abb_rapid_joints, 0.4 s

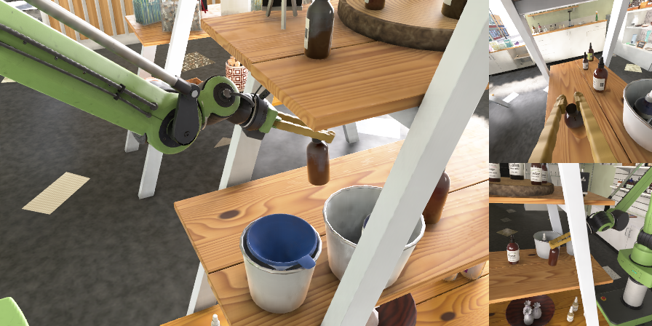R joints -16 9 131 -36 32 39, 780 123 172, 89 -7 -44, -7 -100 2, 15. Torso joints 25. Camera 310 -554 656, 33 75 -57, 91 -40 -1
MoveAbsJ [-15.5,9.0,131.1,-35.8,31.8,38.9], vmax, fine, tool0;
g_MoveTo 15.5;
Set_torso [25.2];

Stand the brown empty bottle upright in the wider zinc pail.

MoveAbsJ [-14.4,1.1,126.8,-55.1,33.0,55.3], vmax, fine, tool0;
g_MoveTo 0.0;
